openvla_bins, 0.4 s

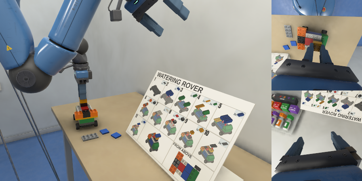R 94 -185 536, 78 51 37, -51 16 85, 94. L -245 23 902, -3 95 32, -39 -30 87, 25. Base. Camera 449, 3 -95 -32

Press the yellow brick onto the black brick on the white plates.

128 128 128 128 128 128 255 128 127 128 128 128 128 0 128 128 128
